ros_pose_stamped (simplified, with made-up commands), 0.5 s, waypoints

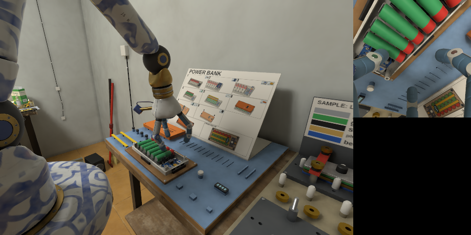R 440 89 931, 16 -2 -99, 93 35 15, 74, tips 0 -45 147, 39 22 146, -39 23 146. Base. Camera 197 -349 1184, 48 81 -33, 86 -51 -1
pose: {position: {x: 0.4404, y: 0.0890, z: 0.9314}, orientation: {x: 0.568, y: 0.819, z: 0.039, w: 0.071}}
gripper: {position: 0.0737}
thumb: {thumb_x: 0.0000, thumb_y: -0.0449, thumb_z: 0.1466}
index: {index_x: 0.0387, index_y: 0.0223, index_z: 0.1464}
middle: {middle_x: -0.0389, middle_y: 0.0226, middle_z: 0.1465}
base: {forward: 0.0000, left: 0.0000, turn_left: 0.000}

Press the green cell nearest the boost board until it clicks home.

pose: {position: {x: 0.4474, y: 0.0794, z: 0.9126}, orientation: {x: 0.640, y: 0.763, z: 0.070, w: 0.056}}
gripper: {position: 0.0743}
thumb: {thumb_x: 0.0000, thumb_y: -0.0452, thumb_z: 0.1466}
index: {index_x: 0.0390, index_y: 0.0225, index_z: 0.1464}
middle: {middle_x: -0.0392, middle_y: 0.0229, middle_z: 0.1465}
base: {forward: 0.0000, left: 0.0001, turn_left: 0.000}
